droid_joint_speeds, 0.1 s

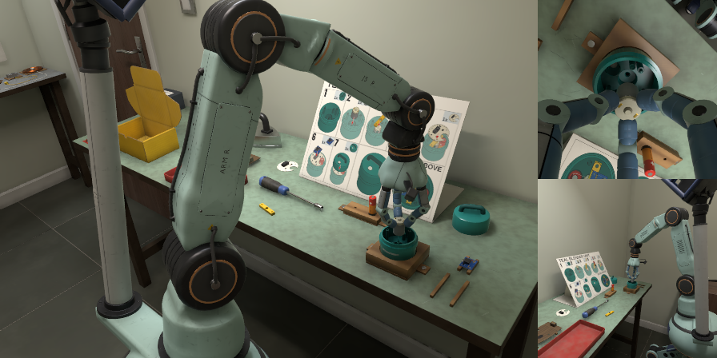R joints 23 4 113 5 53 -124, 363 -148 111, -1 0 -100, -15 99 1, 19, tips 0 -17 146, 16 9 146, -15 9 146. Torso joints 146. Base. Camera -364 -526 687, 60 63 -50, 68 -73 -10

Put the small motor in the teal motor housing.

[-0.01, 0.05, 0.05, 0.01, -0.10, 0.00, 0.97, 0.000, 0.000, 0.000, 0.000, 0.000, 0.000, 0.000, 0.000, 0.000, 0.000, 0.000, 0.000, 0.00]
